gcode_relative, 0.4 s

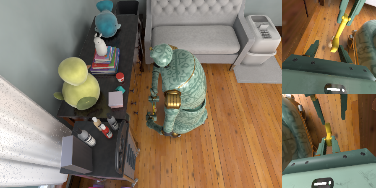R 333 -30 314, -1 27 -96, 100 1 -1, 17. L 359 39 261, 1 -85 -53, -100 -1 -1, 64. Camera 318 780 1833, 9 -53 -84, -100 -7 -6

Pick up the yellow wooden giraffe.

T1 G91 G1 X0.6 Y-0.1 Z0.0 A0.2 B-0.2 C0.1 S0.0
T2 G91 G1 X-23.4 Y-31.4 Z-28.0 A-0.1 B0.1 C-0.1 S63.6
